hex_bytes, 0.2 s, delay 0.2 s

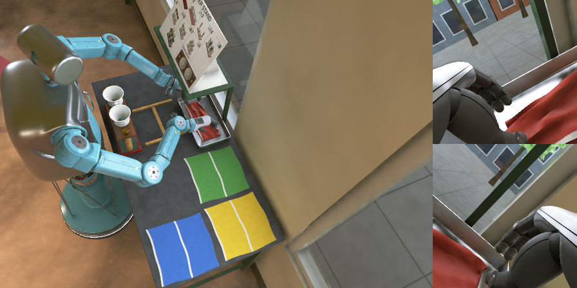R 107 1410 905, 36 92 15, 85 -39 36, 28, tips 15 26 124, 21 68 125, 4 68 125. L 29 1445 1094, 33 92 -21, -89 23 -38, 42, tips 15 -19 124, 21 -75 125, 4 -76 125. Base. Camera 1500, 9 86 50, 99 -10 0

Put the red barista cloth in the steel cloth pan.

800800800800800800B638008008008008008008008008007F77FB8068008008008E3800800800800800800800800800800800800
